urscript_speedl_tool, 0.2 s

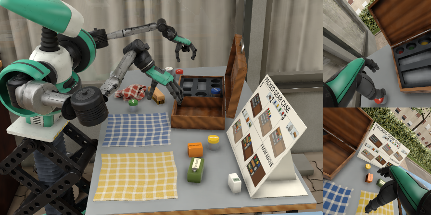R -8 658 1346, 0 100 0, 98 0 -20, 96, tips 15 -12 123, 21 106 124, 4 106 125, -13 107 122, -28 104 102. L 105 739 1981, 8 100 1, -97 8 -22, 60, tips 15 -9 124, 24 -84 125, 6 -85 125, -10 -40 66, -21 -39 60. Base. Camera 1702, -1 46 89, 100 3 0

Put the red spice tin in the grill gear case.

speedl(in_tool([0.000, 0.000, 0.000, 0.00, 0.00, 0.00]), a=5) # right
rq_move(0) # right
set_thumb([0.000, 0.000, 0.000]) # right
set_index([0.000, 0.000, 0.000]) # right
set_middle([0.000, 0.000, 0.000]) # right
set_ring([0.000, 0.000, 0.000]) # right
set_little([0.000, 0.000, 0.000]) # right
speedl(in_tool([-0.152, 0.030, 0.039, 0.00, -0.03, -0.13]), a=5) # left
rq_move(93) # left
set_thumb([0.000, 0.000, 0.000]) # left
set_index([0.000, 0.000, 0.000]) # left
set_middle([0.000, 0.000, 0.000]) # left
set_ring([0.000, 0.000, 0.000]) # left
set_little([0.000, 0.000, 0.000]) # left
set_base([0.000, 0.000, 0.00])
